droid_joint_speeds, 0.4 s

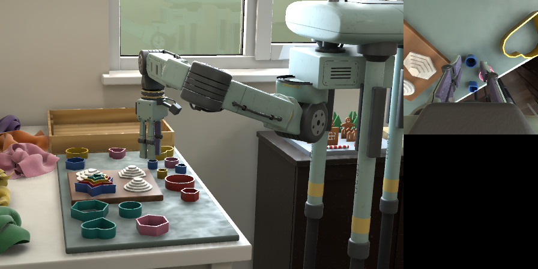R joints -35 109 80 120 -111 -89 -45, 580 -188 66, 0 0 -100, -65 -76 0, 40. Torso joints 618. Base. Camera 872 1527 547, -24 -94 -24, -97 24 2

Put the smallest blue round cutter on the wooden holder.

[0.01, 0.00, 0.01, 0.01, 0.01, 0.01, -0.02, 0.67, 0.000, 0.000, 0.000, 0.000]
